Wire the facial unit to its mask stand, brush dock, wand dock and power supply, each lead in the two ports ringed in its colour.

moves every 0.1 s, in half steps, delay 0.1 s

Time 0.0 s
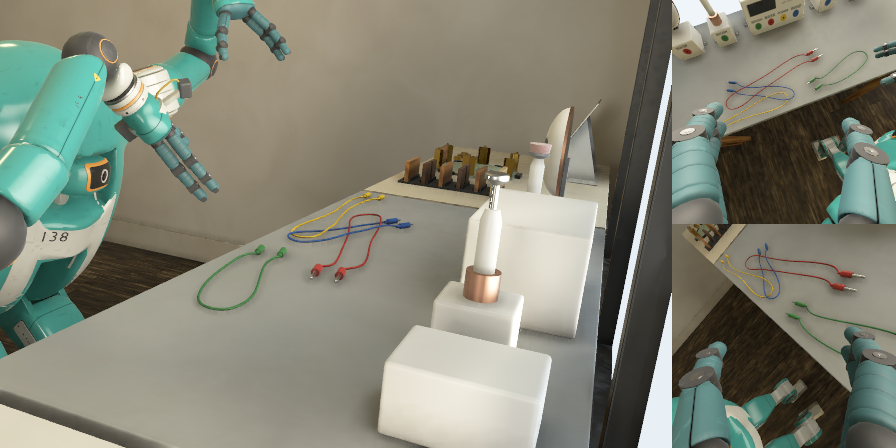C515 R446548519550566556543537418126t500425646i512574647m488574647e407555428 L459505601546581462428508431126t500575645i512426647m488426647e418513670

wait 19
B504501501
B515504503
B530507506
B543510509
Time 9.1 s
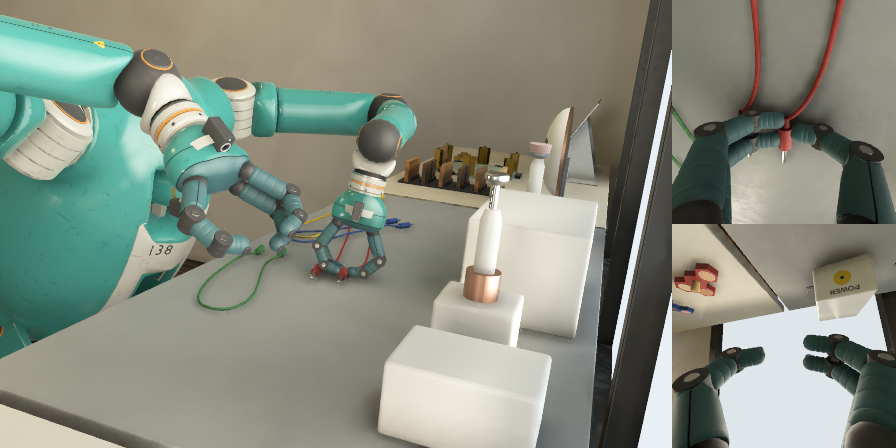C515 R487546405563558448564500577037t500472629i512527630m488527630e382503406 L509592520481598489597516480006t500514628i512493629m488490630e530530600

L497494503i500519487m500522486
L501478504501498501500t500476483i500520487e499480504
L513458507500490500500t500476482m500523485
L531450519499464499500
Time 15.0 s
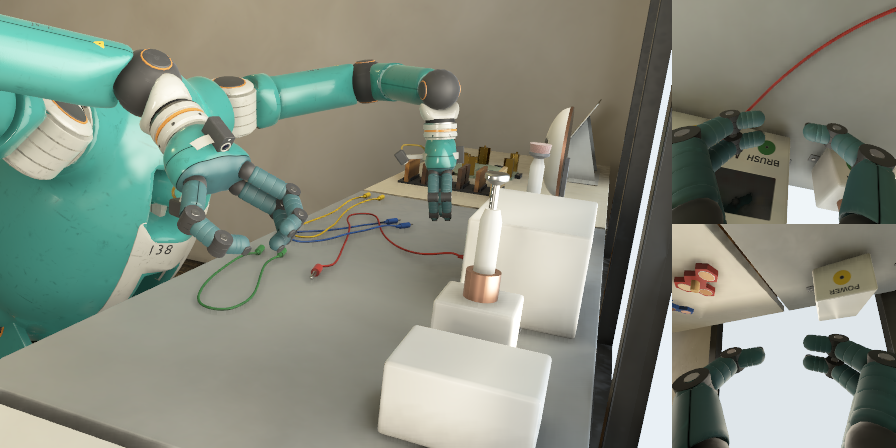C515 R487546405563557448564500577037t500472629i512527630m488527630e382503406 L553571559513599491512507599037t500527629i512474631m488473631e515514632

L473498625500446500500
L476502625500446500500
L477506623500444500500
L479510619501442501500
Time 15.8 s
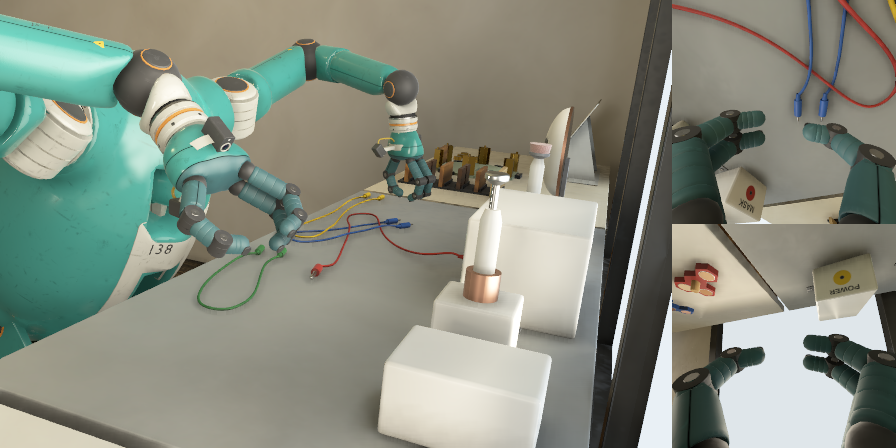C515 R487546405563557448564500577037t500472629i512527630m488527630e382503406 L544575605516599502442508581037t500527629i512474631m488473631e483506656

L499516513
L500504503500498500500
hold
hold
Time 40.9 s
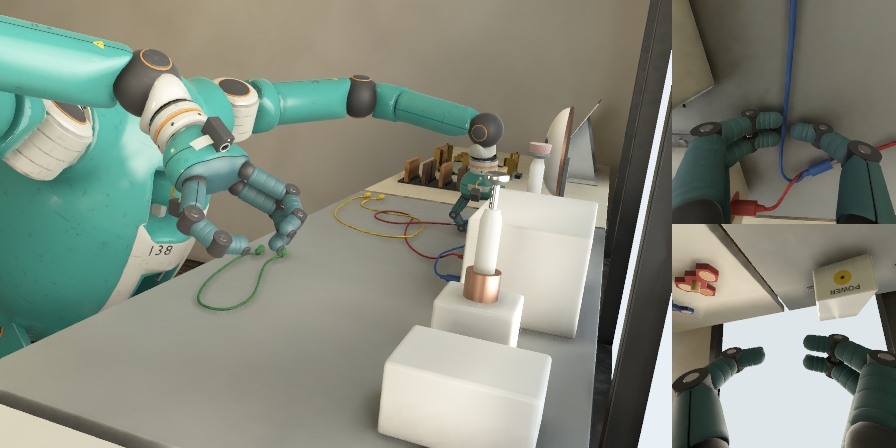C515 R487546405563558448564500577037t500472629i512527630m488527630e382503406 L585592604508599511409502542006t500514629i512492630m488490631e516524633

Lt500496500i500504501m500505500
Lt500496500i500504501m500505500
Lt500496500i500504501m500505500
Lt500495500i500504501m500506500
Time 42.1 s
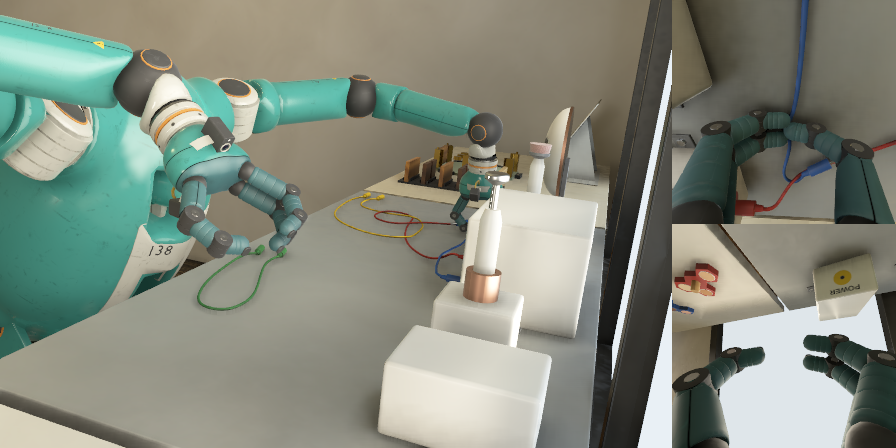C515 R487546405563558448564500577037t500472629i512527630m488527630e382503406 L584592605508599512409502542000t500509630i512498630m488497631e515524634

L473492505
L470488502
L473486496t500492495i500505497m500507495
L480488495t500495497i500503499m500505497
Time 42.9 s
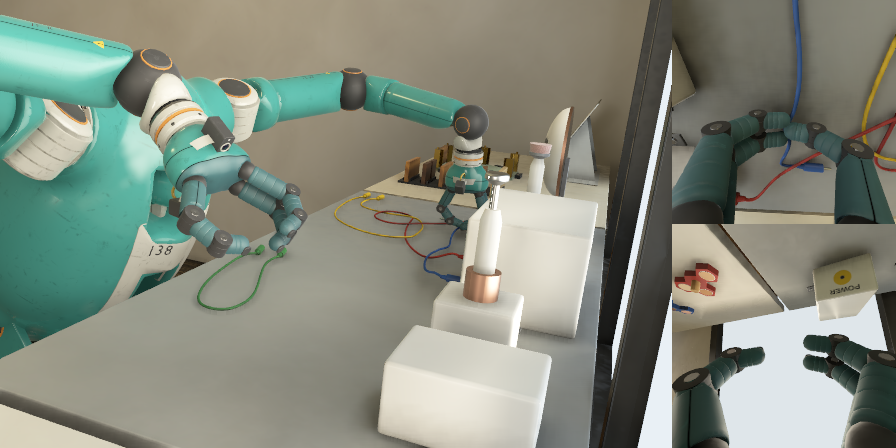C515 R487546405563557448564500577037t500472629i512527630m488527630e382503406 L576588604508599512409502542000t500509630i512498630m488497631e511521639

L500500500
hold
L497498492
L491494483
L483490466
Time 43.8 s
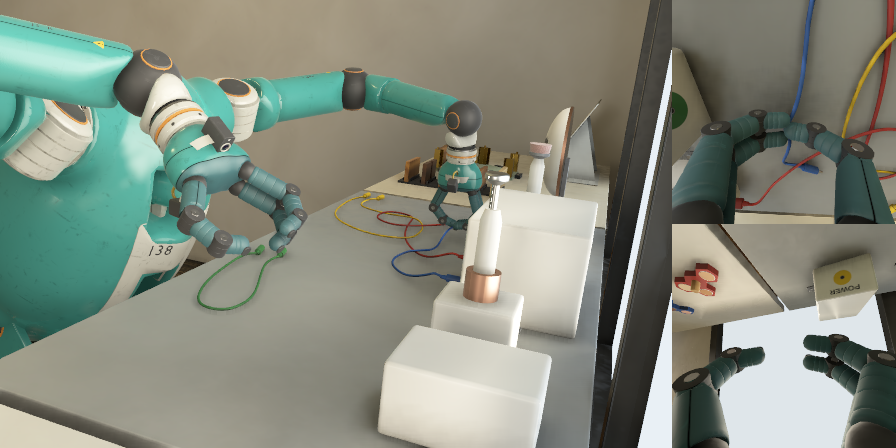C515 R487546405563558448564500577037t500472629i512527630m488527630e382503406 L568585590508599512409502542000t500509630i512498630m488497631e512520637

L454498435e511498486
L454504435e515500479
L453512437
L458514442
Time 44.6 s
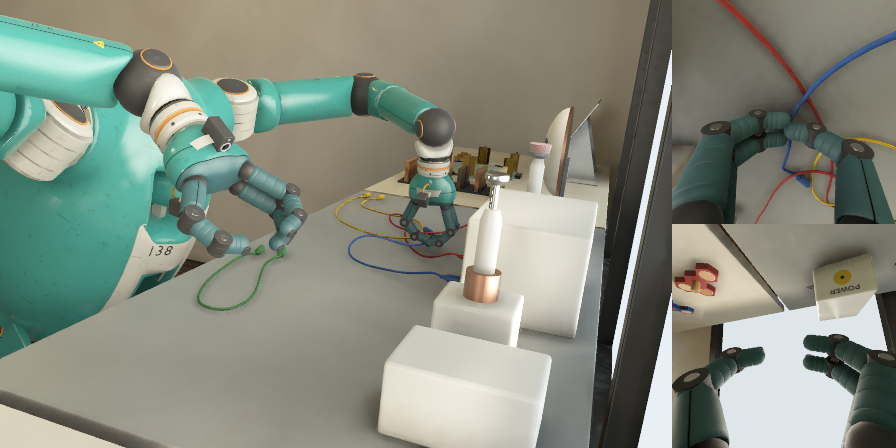C515 R487546405563558448564500577037t500472629i512527630m488527630e382503406 L553589568508599512409502542000t500509630i512498630m488497631e519523629

hold
hold
L500488503
L500472506
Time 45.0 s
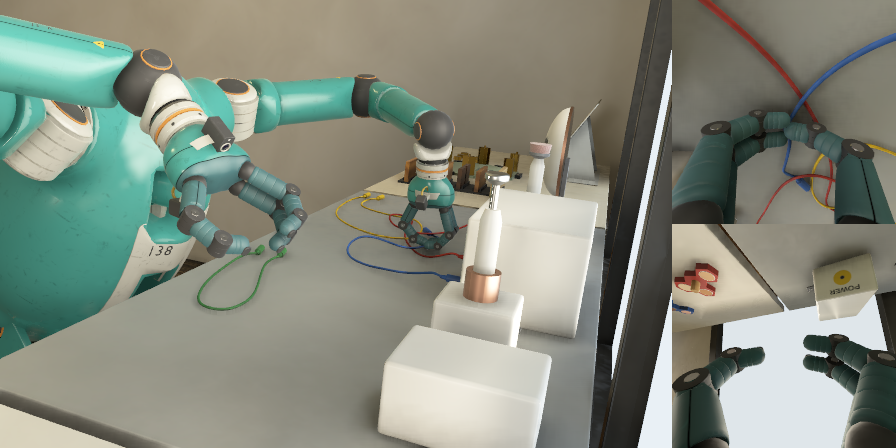C515 R487546405563558448564500577037t500472629i512527630m488527630e382503406 L552589568508599512409502542000t500509630i512498630m488497631e519523629

L503450514
L504432521
L506420528
L505418532
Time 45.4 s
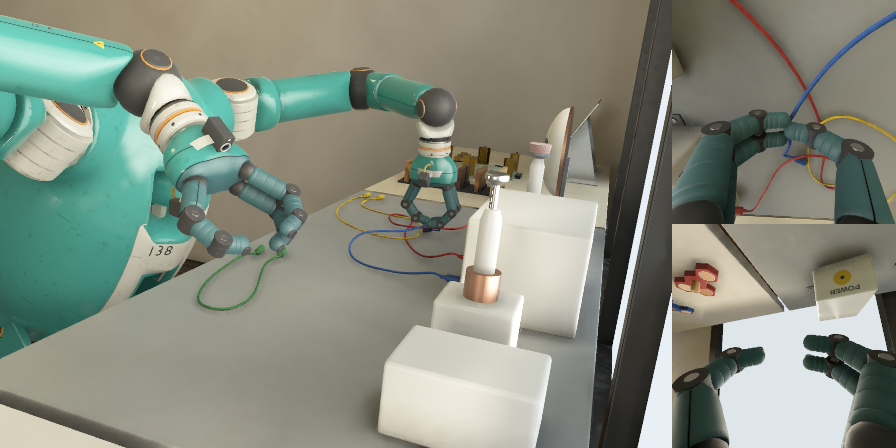C515 R487546405563557448564500577037t500472629i512527630m488527630e382503406 L553575572508599512409502542000t500509630i512498630m488497631e516518632

L503416531
L502416527e486470509
L500422517e490474504
L497432509e497482497
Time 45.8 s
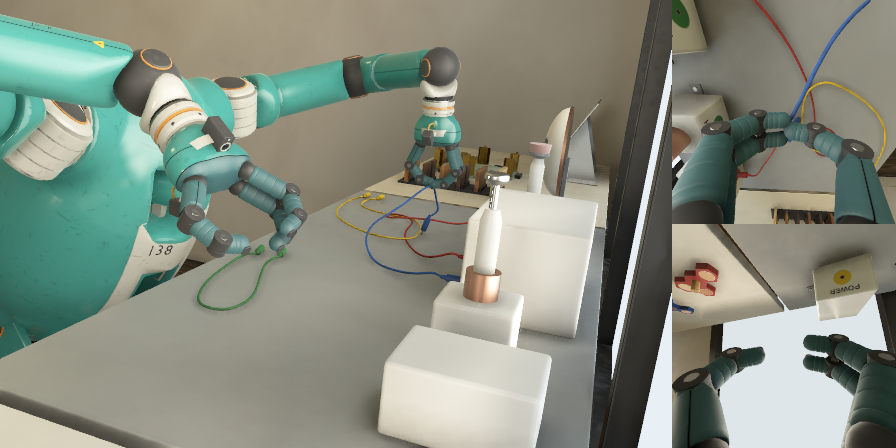C515 R487546405563557448564500577037t500472629i512527630m488527630e382503406 L554557577508599512409502542000t500509630i512498630m488497631e512512635

L496454501e501488493
L497472497
L499488499
hold
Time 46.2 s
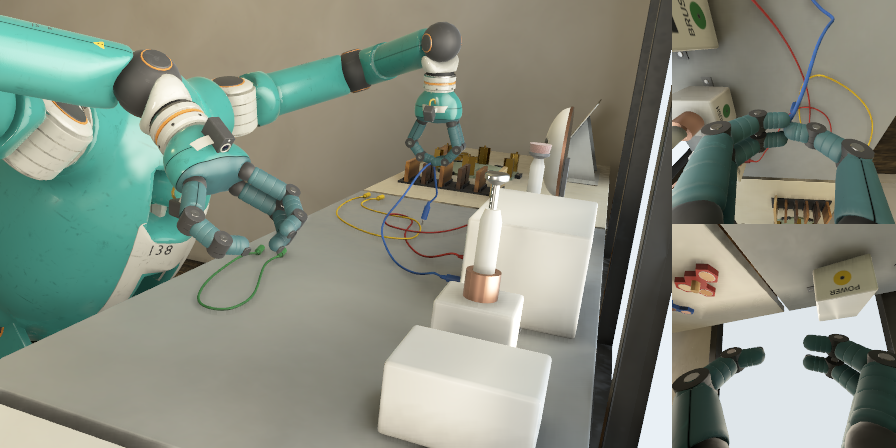C515 R487546405563558448564500577037t500472629i512527630m488527630e382503406 L553550577508599512409502542000t500509630i512498630m488497631e513510634

hold
hold
hold
hold
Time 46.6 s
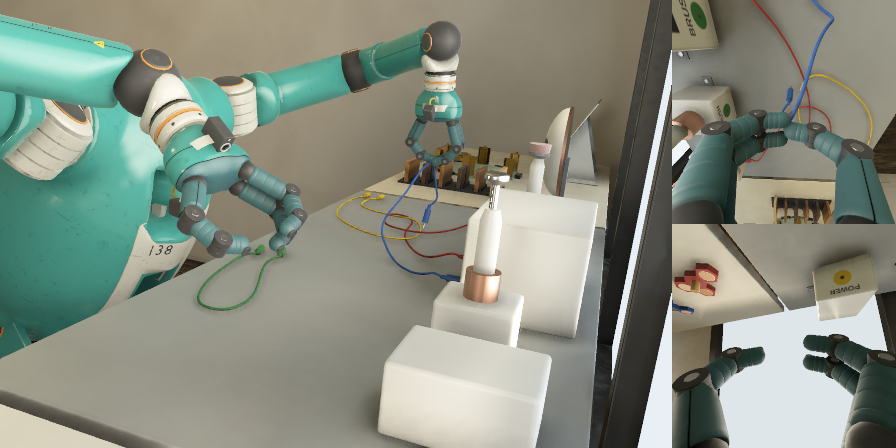C515 R487546405563558448564500577037t500472629i512527630m488527630e382503406 L553550577508599512409502542000t500509630i512498630m488497631e513510634

hold
hold
hold
hold
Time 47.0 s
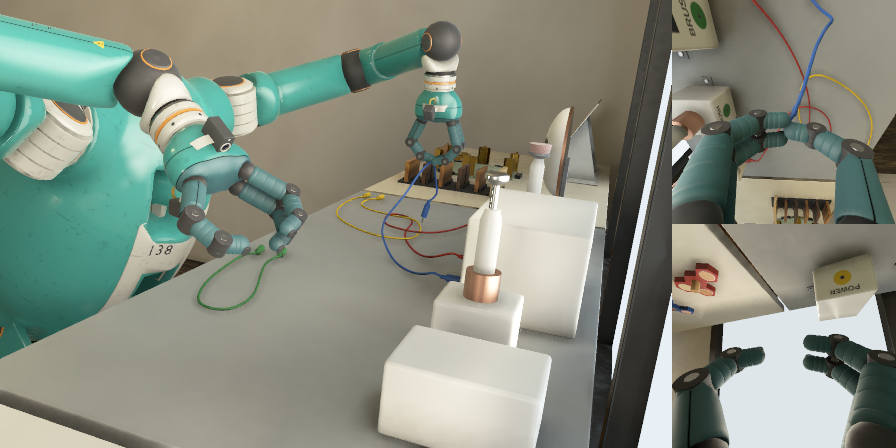C515 R487546405563558448564500577037t500472629i512527630m488527630e382503406 L553550577508599512409502542000t500509630i512498630m488497631e513510634

hold
hold
hold
hold
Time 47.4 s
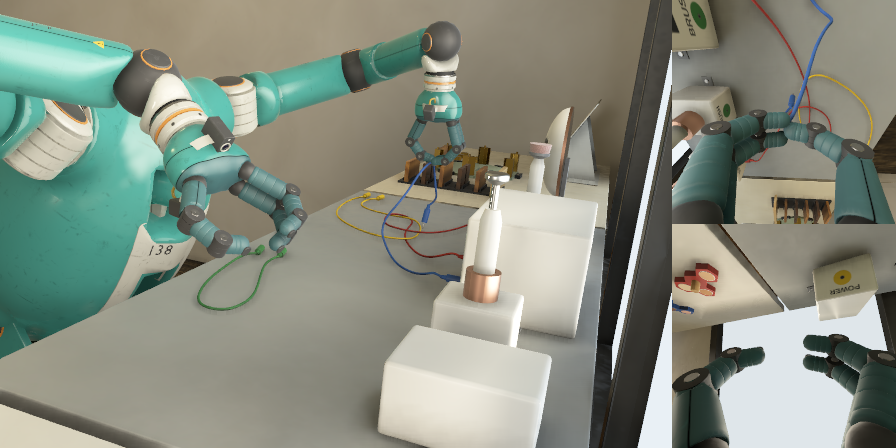C515 R487546405563558448564500577037t500472629i512527630m488527630e382503406 L553550577508599512409502542000t500509630i512498630m488497631e513510634

hold
hold
hold
hold
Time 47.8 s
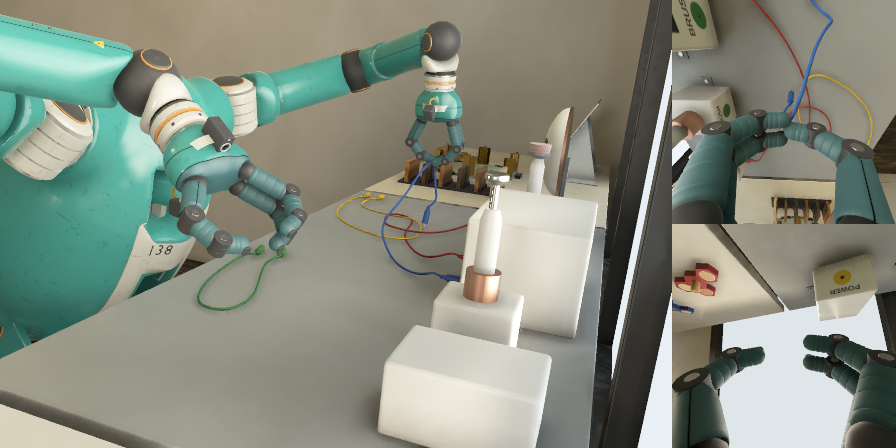C515 R487546405563558448564500577037t500472629i512527630m488527630e382503406 L553550577508599512409502542000t500509630i512498630m488497631e513510634

hold
hold
hold
hold
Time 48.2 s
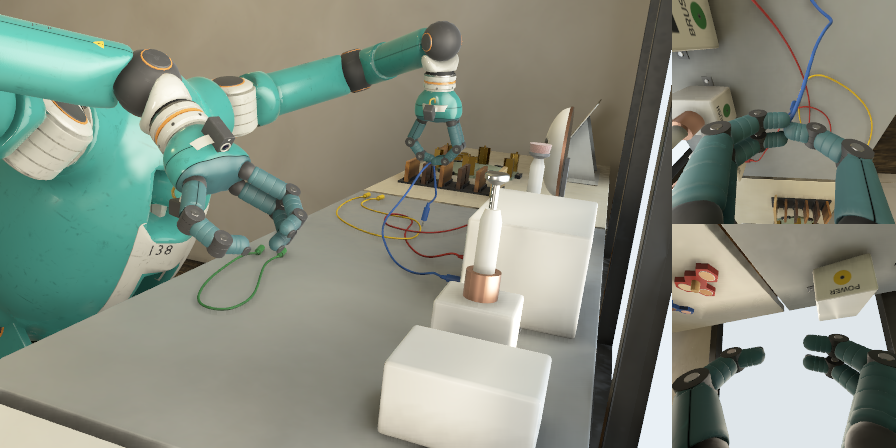C515 R487546405563558448564500577037t500472629i512527630m488527630e382503406 L553550577508599512409502542000t500509630i512498630m488497631e513510634

hold
hold
hold
hold
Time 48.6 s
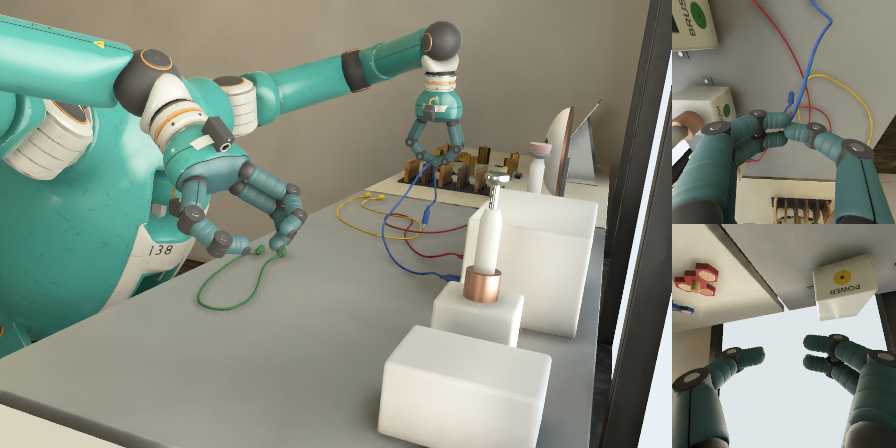C515 R487546405563558448564500577037t500472629i512527630m488527630e382503406 L553550577508599512409502542000t500509630i512498630m488497631e513510634

hold
hold
hold
hold
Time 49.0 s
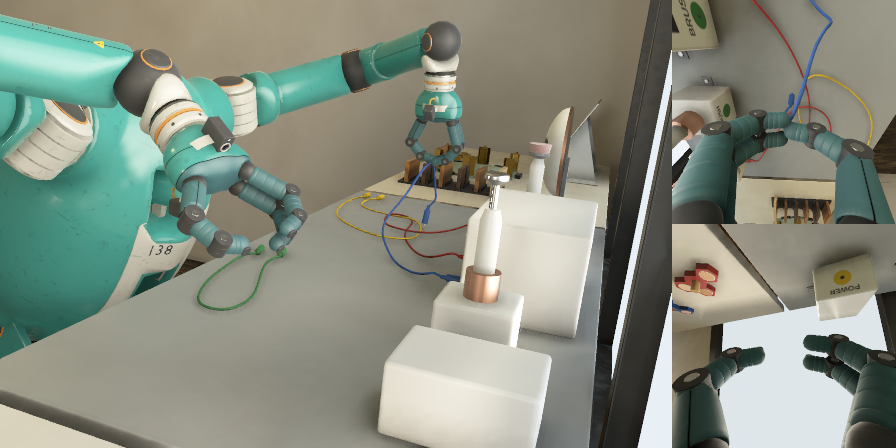C515 R487546405563558448564500577037t500472629i512527630m488527630e382503406 L553550577508599512409502542000t500509630i512498630m488497631e513510634

hold
hold
hold
hold
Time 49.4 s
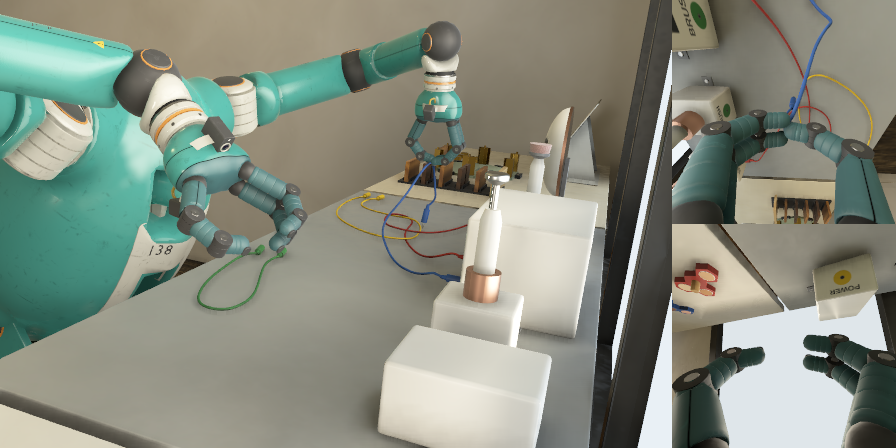C515 R487546405563558448564500577037t500472629i512527630m488527630e382503406 L553550577508599512409502542000t500509630i512498630m488497631e513510634

hold
hold
hold
hold
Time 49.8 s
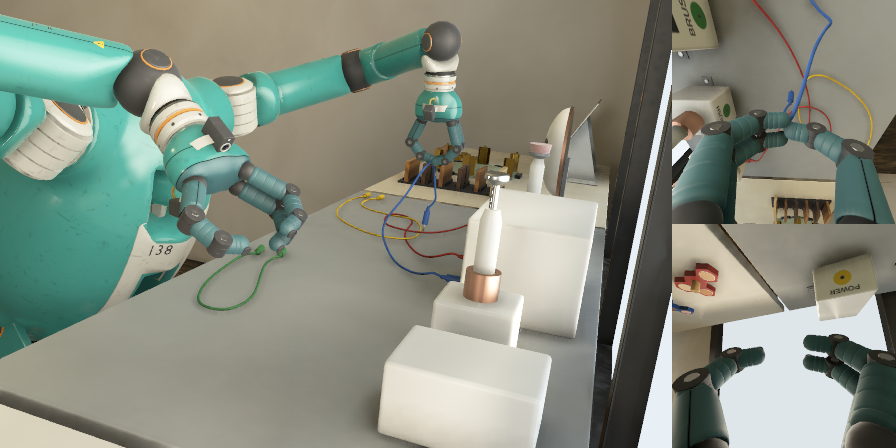C515 R487546405563558448564500577037t500472629i512527630m488527630e382503406 L553550577508599512409502542000t500509630i512498630m488497631e513510634

hold
hold
hold
hold
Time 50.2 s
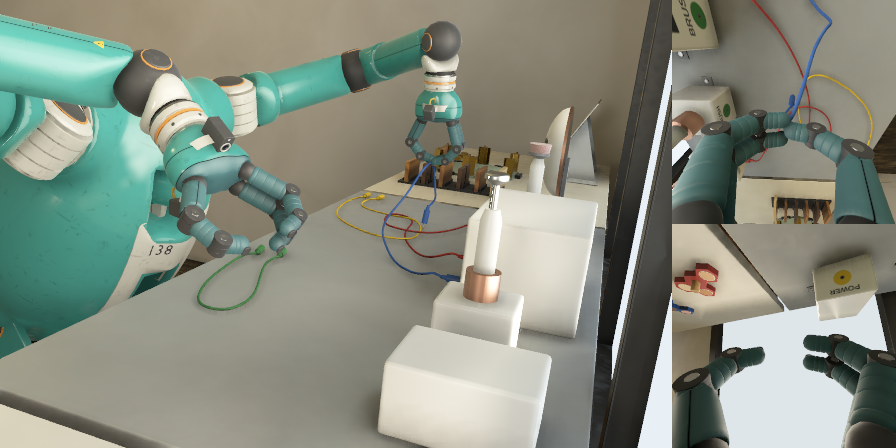C515 R487546405563558448564500577037t500472629i512527630m488527630e382503406 L553550577508599512409502542000t500509630i512498630m488497631e513510634

hold
hold
hold
hold
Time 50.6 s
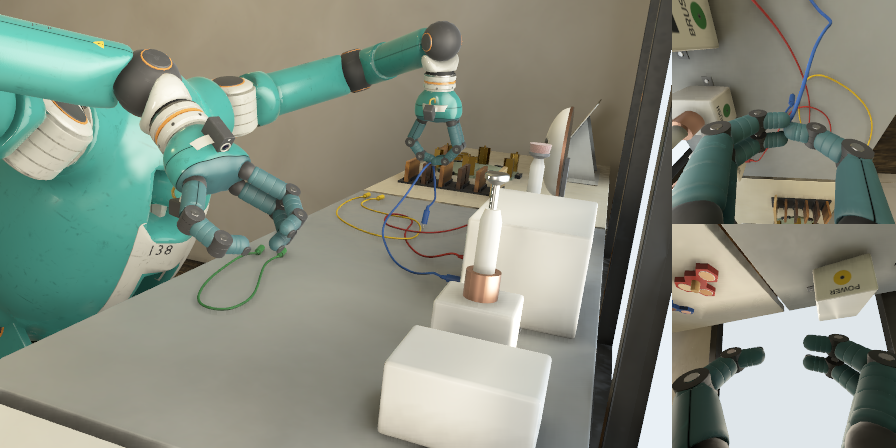C515 R487546405563558448564500577037t500472629i512527630m488527630e382503406 L553550577508599512409502542000t500509630i512498630m488497631e513510634

hold
hold
hold
hold
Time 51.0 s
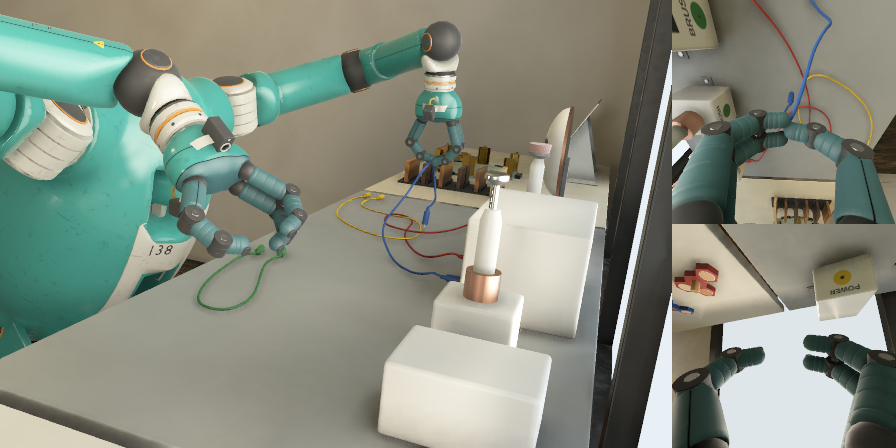C515 R487546405563558448564500577037t500472629i512527630m488527630e382503406 L553550577508599512409502542000t500509630i512498630m488497631e513510634

L492498500
L480498500
L463496500
L446496501
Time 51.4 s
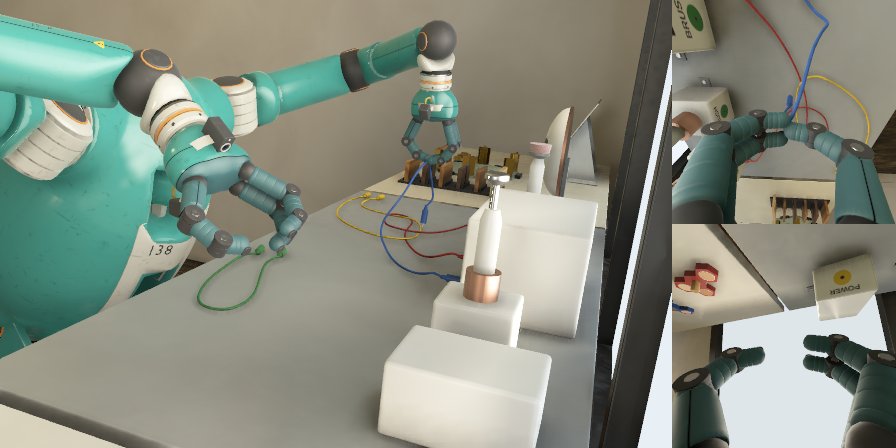C515 R487546405563558448564500577037t500472629i512527630m488527630e382503406 L549550577508599512409502542000t500509630i512498630m488497631e511510635

L431496496
L422498491
L421504484
L422508477t500494496i500504498m500506496
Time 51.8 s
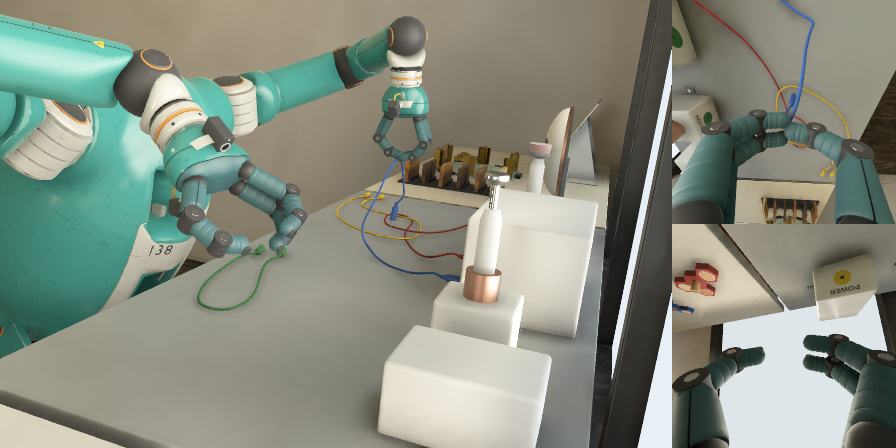C515 R487546405563557448564500577037t500472629i512527630m488527630e382503406 L533550576508599512409503542000t500509630i512498630m488497631e508508639

L426514470t500493496
L430520463
L436528457t500495497i500503498m500505497
L444536454m500504497e529498462
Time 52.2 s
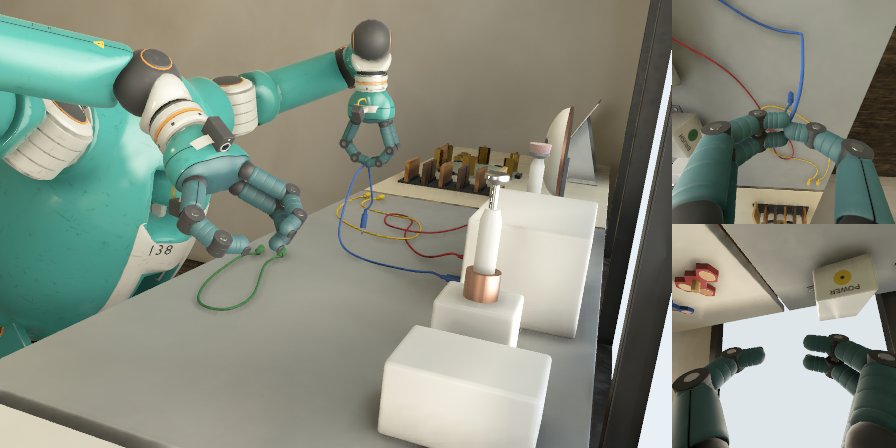C515 R487546405563558448564500577037t500472629i512527630m488527630e382503406 L517554568509599512409503542000t500509630i512498630m488497631e511508634

L450542451
L457546450i500503499
L464554451
L470560451499500501500
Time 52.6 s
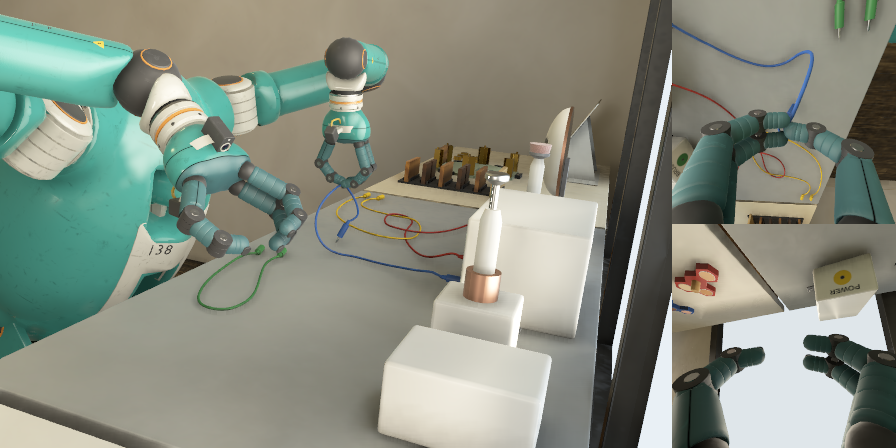C515 R487546405563558448564500577037t500472629i512527630m488527630e382503406 L508564557508599513409502542000t500509630i512497630m488497631e520510623

L474564455
L478566459
L484568462
L488568469
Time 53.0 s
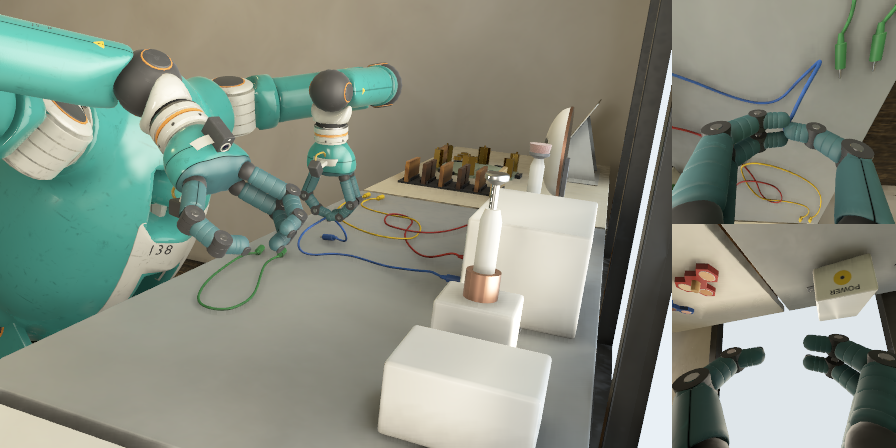C515 R487546405563558448564500577037t500472629i512527630m488527630e382503406 L503579548508599512409502542000t500509630i512497630m488497631e527518610

L493560476
L494550483
L497534489
L499520493
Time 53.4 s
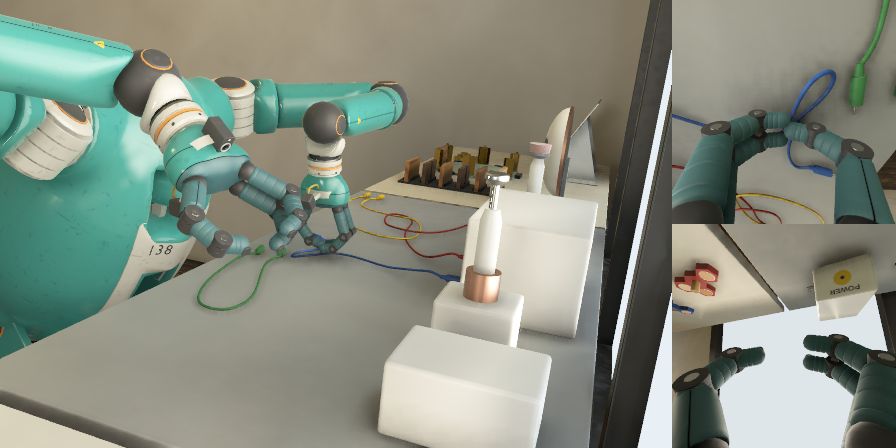C515 R487546405563558448564500577037t500472629i512527630m488527630e382503406 L502589544508599512409502542000t500509630i512497630m488497631e529526604

hold
hold
L500500500
hold
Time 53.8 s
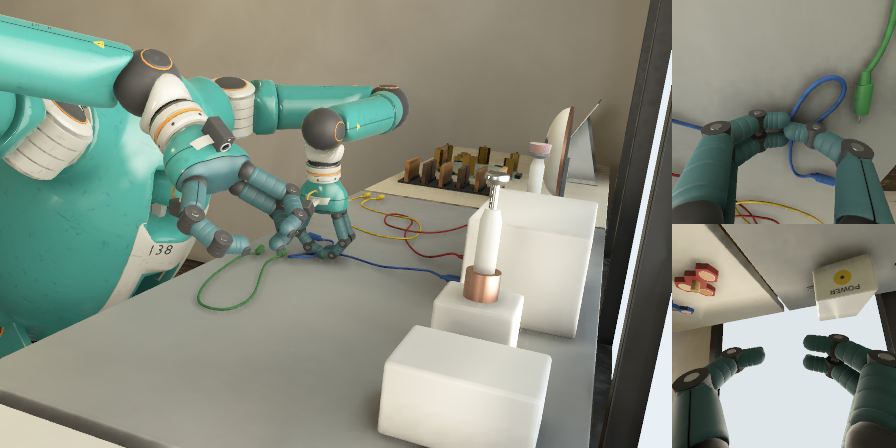C515 R487546405563558448564500577037t500472629i512527630m488527630e382503406 L502591544508599512409502542000t500509630i512497630m488497631e529526604

hold
Lt500501498i500496500m500497499
Lt500511501i500485501m500485500
Lt500518500i500478501m500478500
Lt500517500i500480500m500479500
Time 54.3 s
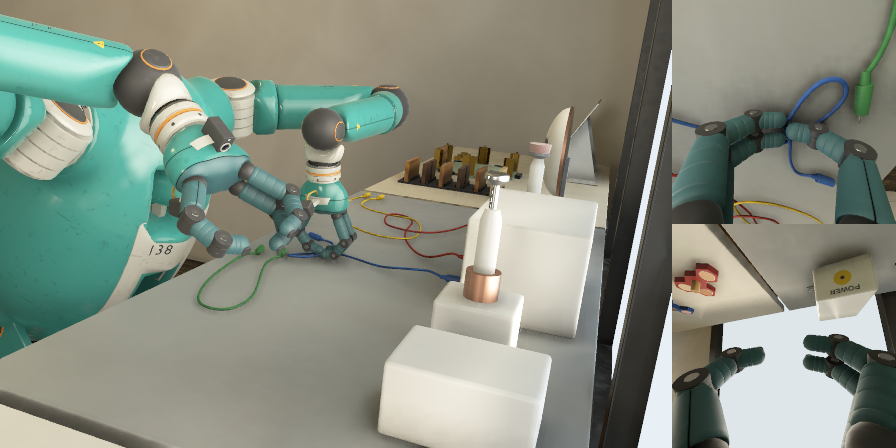C515 R487546405563558448564500577037t500472629i512527630m488527630e382503406 L502591544508599512409502542013t500517630i512486631m488487631e529526604

Lt500510500m500487500
Lt500504500
hold
hold
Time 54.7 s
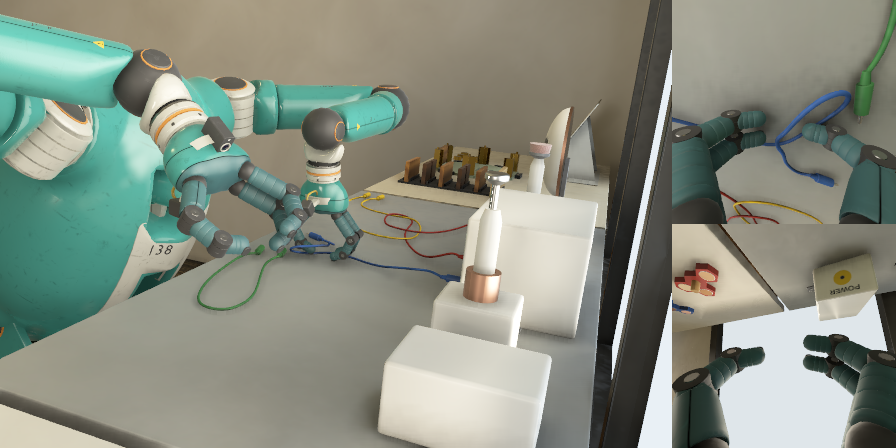C515 R487546405563558448564500577037t500472629i512527630m488527630e382503406 L502591544508599512409502542036t500527630i512474630m488474631e529526604

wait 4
L500498500
L500496500
L500488500
L500480503
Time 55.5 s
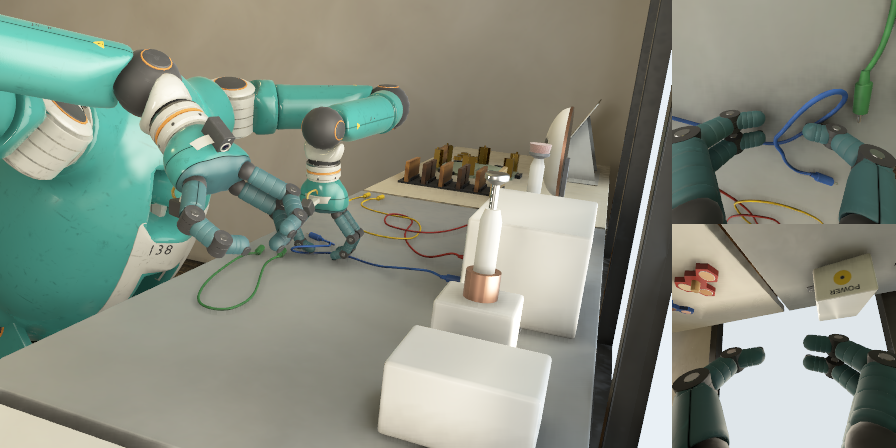C515 R487546405563558448564500577037t500472629i512527630m488527630e382503406 L502589544508599512409502542036t500527630i512474630m488474631e529526604

L507478513500498500500
L519478527500492500500
L532470551500480500500e475466571
L545462572499466499500
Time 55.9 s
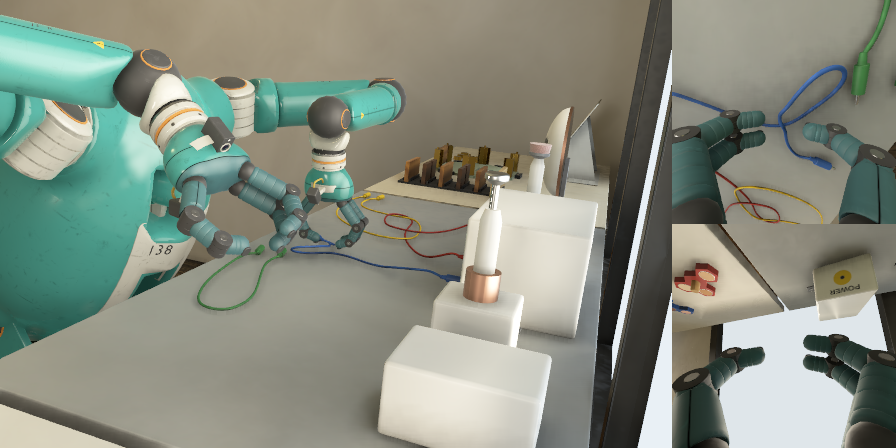C515 R487546405563558448564500577037t500472629i512527630m488527630e382503406 L505584550507599512406502535036t500527630i512474630m488474631e526521613

L552460582500452497500
L553464583500442497500
L553470580500434497500
L552474579500432497500
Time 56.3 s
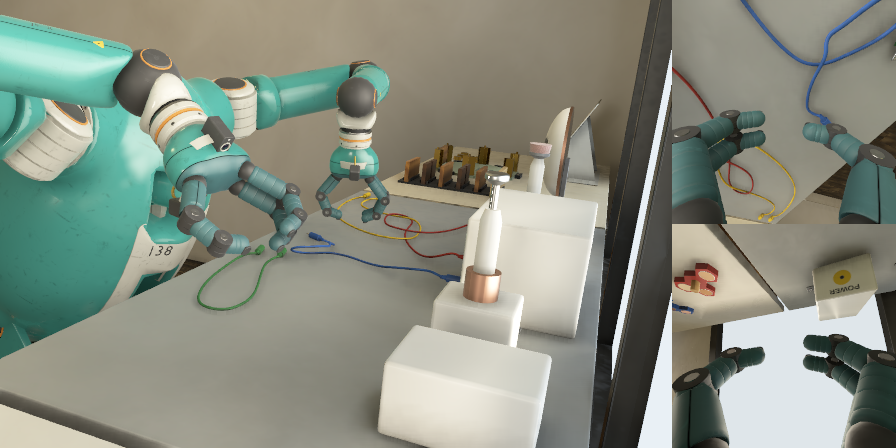C515 R487546405563557448564500577037t500472629i512527630m488527630e382503406 L516576567503599514400504494036t500527630i512474630m488474631e513514634

L550478577501430499500
L547482574503428497500
L542488566503434497500
L535494556503444497500
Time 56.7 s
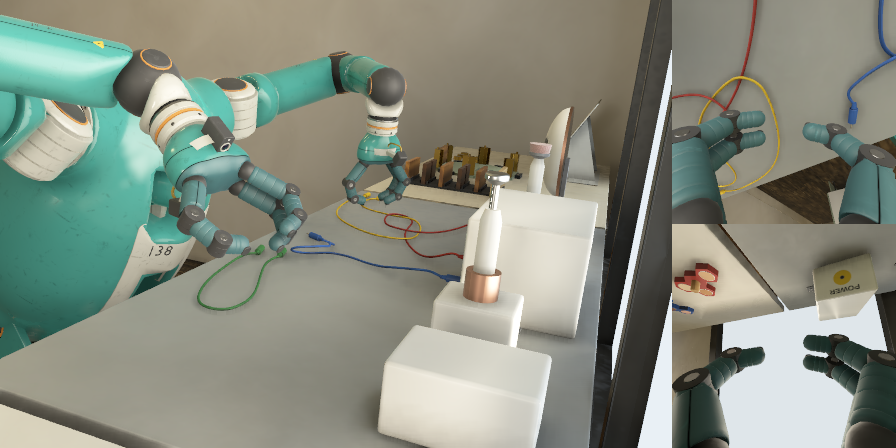C515 R487546405563557448564500577037t500472629i512527630m488527630e382503406 L526572583497599515417506445036t500527630i512474630m488474631e502512645

L524500538501460499500
L514506522501476499500
L507506510501490499500
hold
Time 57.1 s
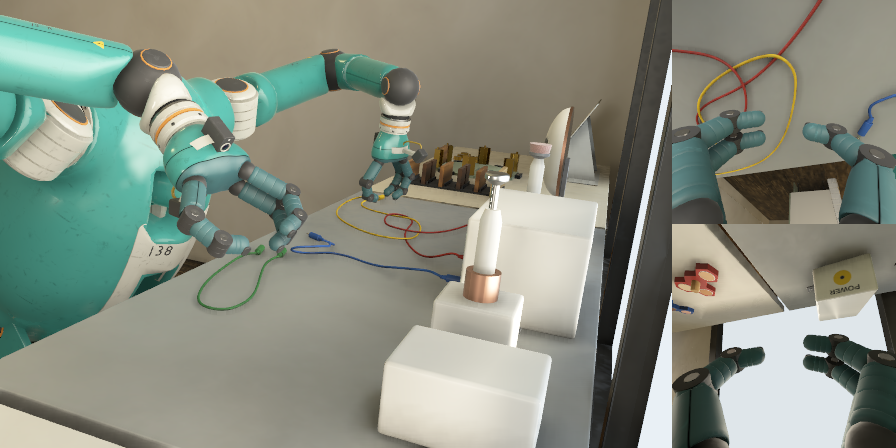C515 R487546405563558448564500577037t500472629i512527630m488527630e382503406 L530573589495599515430507429036t500527630i512474630m488474631e499511647

hold
L499500499500500500500
hold
B497496500
B493490500
B488482500
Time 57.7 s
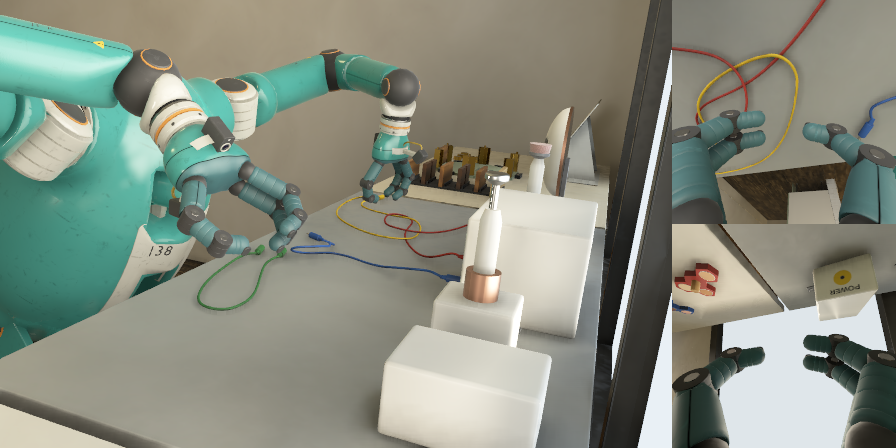C515 R486546404563558448564500577037t500472629i512527630m488527630e380503405 L529573589495599515430507429036t500527630i512474630m488474631e498511646

L497496497 B484476500
B480471501
B478468501
B477467501
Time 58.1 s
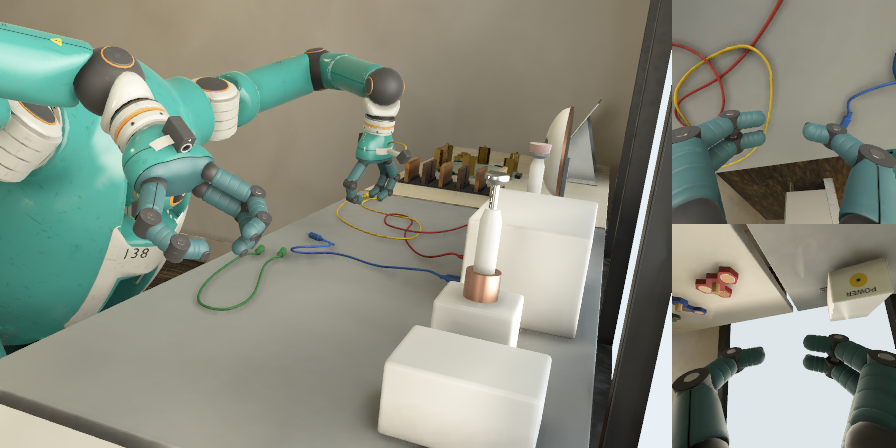C515 R475546397563558448564500577037t500472629i512527630m488527630e368503397 L518573581495599515430507429036t500527630i512474630m488474631e485511638

B478468500
B480470500
B482473501
B485478501
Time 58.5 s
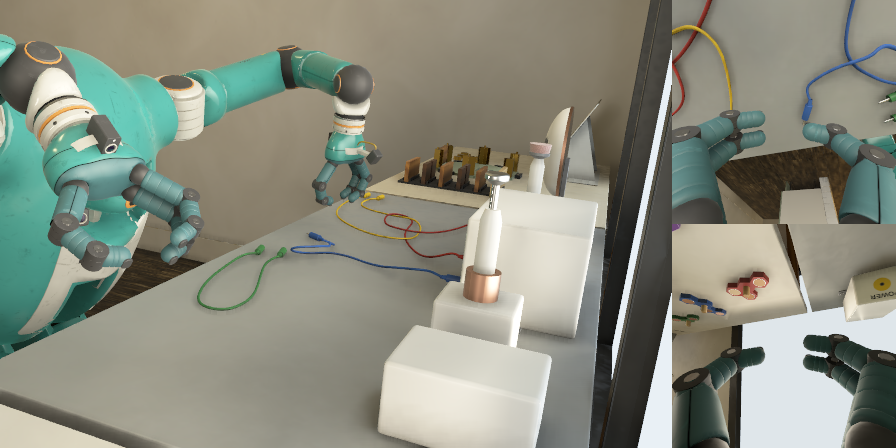C515 R461546388563557448564500577037t500472629i512527630m488527630e355503388 L504573572495599515430507429036t500527630i512474630m488474631e472511630

B490485500
B495492500
hold
hold
